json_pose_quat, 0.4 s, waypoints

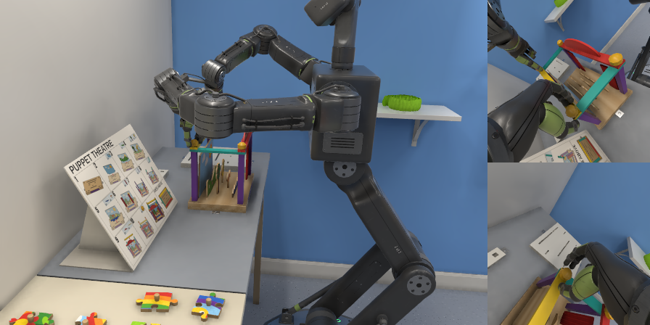R 459 -253 1026, 0 0 -100, 16 -99 0, 36, tips 15 21 124, 24 72 125, 6 73 125, -10 41 61, -21 40 56. L 460 18 1026, -1 0 -100, 31 95 0, 37, tips 15 -21 124, 24 -73 125, 6 -74 126, -10 -41 61, -22 -40 55. Base. Camera 166 1315 1413, 10 -94 -32, -99 -11 2
{"right": {"position": [0.459, -0.253, 1.026], "rotation": [0.002, -0.997, -0.080, -0.002], "gripper": 0.036, "thumb": [0.015, 0.021, 0.124], "index": [0.024, 0.072, 0.125], "middle": [0.006, 0.073, 0.125], "ring": [-0.010, 0.041, 0.061], "little": [-0.021, 0.040, 0.056]}, "left": {"position": [0.460, 0.018, 1.026], "rotation": [0.004, -0.159, -0.987, -0.001], "gripper": 0.037, "thumb": [0.015, -0.021, 0.124], "index": [0.024, -0.073, 0.125], "middle": [0.006, -0.074, 0.126], "ring": [-0.010, -0.041, 0.061], "little": [-0.022, -0.040, 0.055]}, "base": [0.000, 0.000, 0.000]}

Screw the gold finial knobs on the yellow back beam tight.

{"right": {"position": [0.458, -0.253, 1.026], "rotation": [0.000, -0.907, -0.420, -0.003], "gripper": 0.037, "thumb": [0.015, 0.020, 0.124], "ring": [-0.010, 0.039, 0.064], "little": [-0.021, 0.040, 0.060]}, "left": {"position": [0.459, 0.017, 1.028], "rotation": [0.004, 0.194, -0.981, 0.002], "thumb": [0.015, -0.020, 0.124], "middle": [0.006, -0.073, 0.126], "ring": [-0.010, -0.040, 0.066], "little": [-0.021, -0.038, 0.058]}}
